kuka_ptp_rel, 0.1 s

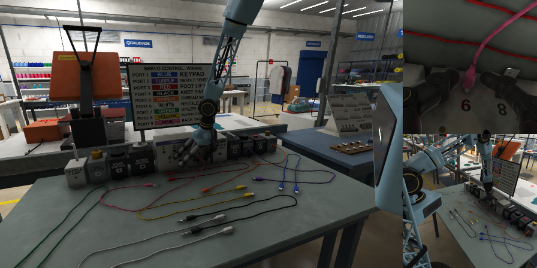R joints 27 62 8 98 -53 9 -39, 753 -259 56, 25 -10 -96, 38 92 0, 24, tips 0 -25 176, 30 125 157, 0 23 178, -30 125 157. Torso joints 714. Camera 196 412 451, 61 -73 -30, -77 -64 -1

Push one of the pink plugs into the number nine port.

PTP_REL {A1 -2.39, A2 -0.27, A3 -3.14, A4 0.93, A5 0.23, A6 -3.13, A7 1.55}
GRIP(24.2)
